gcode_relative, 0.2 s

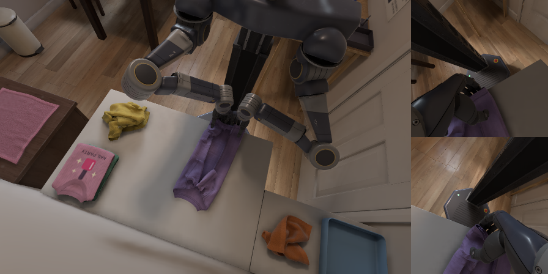R 209 -34 812, 42 -6 -91, -90 13 -42, 44, tips 15 17 124, 21 75 125, 4 76 125, -12 77 122, -28 77 109. L 204 90 811, 42 5 -91, 90 12 43, 42, tips 15 -19 125, 21 -75 125, 4 -75 125, -13 -76 122, -28 -76 109. Base. Camera 657 34 1615, -41 -9 -91, -37 92 7

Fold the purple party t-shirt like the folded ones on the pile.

T1 G91 G1 X-4.1 Y0.2 Z-1.9 A0.0 B0.0 C0.0 S31.7
T1 M100 (thumb) 0.0 2.8 0.1
T1 M100 (index) 0.0 -0.7 0.0
T1 M100 (middle) 0.0 -6.9 0.0
T1 M100 (ring) 0.0 -5.4 0.0
T1 M100 (little) 0.1 -3.4 0.0
T2 G91 G1 X-3.0 Y-0.8 Z-2.1 A0.0 B0.0 C0.0 S32.4
T2 M100 (thumb) 0.0 -5.6 0.0
T2 M100 (index) 0.0 1.4 0.0
T2 M100 (middle) 0.0 0.9 0.0
T2 M100 (ring) 0.0 4.3 0.0
T2 M100 (little) 0.0 3.6 0.0
